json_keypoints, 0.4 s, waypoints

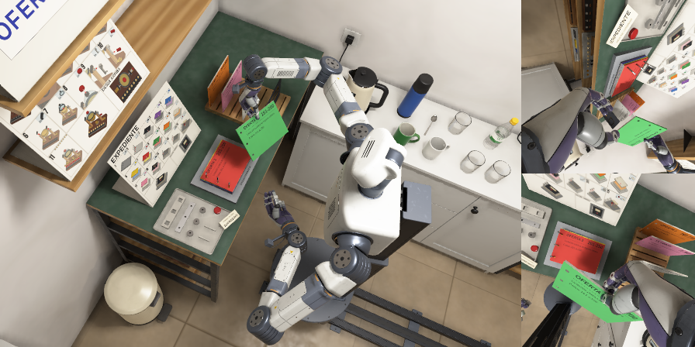R 449 -335 283, -55 40 -73, 65 -34 -68, 0, tips 16 40 123, 22 54 125, 6 53 125, -11 43 56, -22 42 51. L 332 -76 162, 43 -83 36, -29 25 92, 38, tips 15 -20 125, 24 -74 125, 6 -74 125, -10 -40 66, -21 -39 59. Camera 398 645 1703, -1 -46 -89, -98 -17 10
{"right": {"points": [515.4, -383.2, 370.9, 442.7, -331.7, 290.0, 455.7, -338.4, 276.4], "thumb": [15.5, 40.0, 123.2], "index": [22.5, 53.7, 125.2], "middle": [6.0, 52.8, 124.7], "ring": [-10.6, 42.8, 55.7], "little": [-22.2, 41.6, 51.1]}, "left": {"points": [280.9, 23.4, 119.0, 323.6, -68.7, 189.3, 340.4, -83.5, 135.6], "thumb": [14.9, -20.3, 124.5], "index": [23.5, -73.5, 125.0], "middle": [6.4, -73.6, 125.3], "ring": [-9.8, -40.1, 65.8], "little": [-21.0, -38.6, 59.2]}}

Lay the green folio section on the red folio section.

{"right": {"points": [526.0, -293.5, 305.3, 441.5, -221.2, 259.1, 448.9, -226.7, 241.3], "thumb": [19.6, 78.0, 100.2], "index": [19.1, 32.5, 113.9], "middle": [4.8, 32.2, 111.8], "ring": [-10.8, 43.0, 55.3], "little": [-21.7, 41.6, 51.3]}, "left": {"points": [284.7, 18.6, 120.4, 326.9, -73.3, 191.2, 343.9, -88.5, 137.3], "middle": [6.4, -74.0, 125.9], "ring": [-9.8, -40.2, 66.0], "little": [-20.7, -38.6, 59.2]}}
